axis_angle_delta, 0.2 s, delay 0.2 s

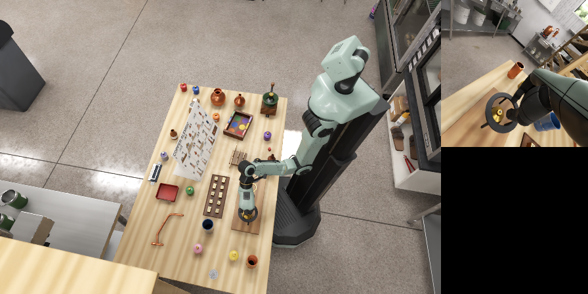R 425 61 148, 2 2 -100, 48 88 3, 7, tips 19 37 149, 21 75 150, 8 52 90, -13 48 80. Base. Camera 738 443 1634, -20 -46 -86, -89 45 -3

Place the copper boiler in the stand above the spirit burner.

position: 0.6 -7.8 1.6; rotation: -0.11 -0.51 -0.85 5.1; gripper: 2.8; thumb: 0.0 -1.5 0.0; index: -0.2 1.6 0.0; middle: 0.0 0.0 0.0; ring: 0.0 0.0 0.0
base: 0.0 0.0 0.0
